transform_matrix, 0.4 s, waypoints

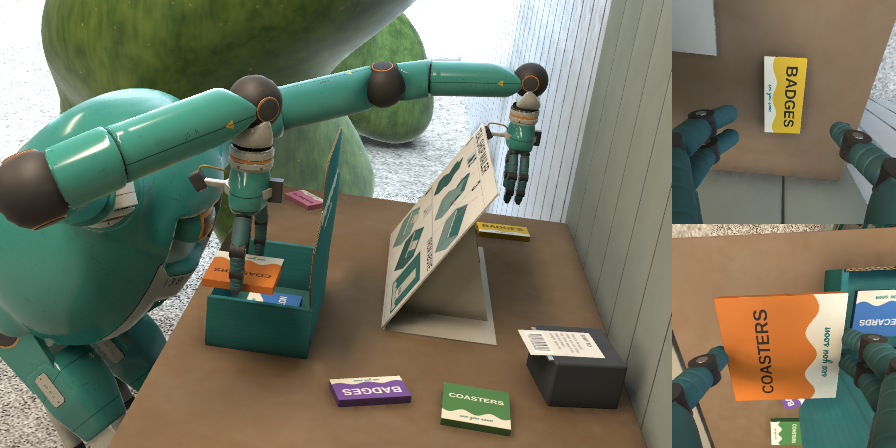R 384 -298 181, 0 1 -100, -26 96 0, 92, tips 0 -56 146, 12 54 147, -12 54 147. L 626 511 106, 0 0 -100, -31 95 0, 78, tips 0 49 146, 12 -47 147, -12 -47 147. Base. Camera 866 -1379 728, -29 88 -37, 93 35 10
right matrix: -0.965 -0.262 0.003 0.384 -0.262 0.965 0.005 -0.298 -0.005 0.004 -1.000 0.181; gripper: 0.092; thumb: 0.000 -0.056 0.146; index: 0.012 0.054 0.147; middle: -0.012 0.054 0.147
left matrix: -0.952 -0.307 0.000 0.626 -0.307 0.952 -0.004 0.511 0.001 -0.003 -1.000 0.106; gripper: 0.078; thumb: 0.000 0.049 0.146; index: 0.012 -0.047 0.147; middle: -0.012 -0.047 0.147
base: 0.000 0.000 0.000

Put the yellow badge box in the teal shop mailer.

right matrix: -0.968 -0.252 -0.005 0.385 -0.252 0.968 0.004 -0.298 0.004 0.005 -1.000 0.181; gripper: 0.078; thumb: 0.000 -0.042 0.146; index: 0.012 0.043 0.148; middle: -0.012 0.043 0.148
left matrix: -0.954 -0.300 0.000 0.627 -0.300 0.954 -0.004 0.510 0.001 -0.004 -1.000 0.053; gripper: 0.068; thumb: 0.000 0.042 0.146; index: 0.012 -0.040 0.147; middle: -0.012 -0.041 0.147
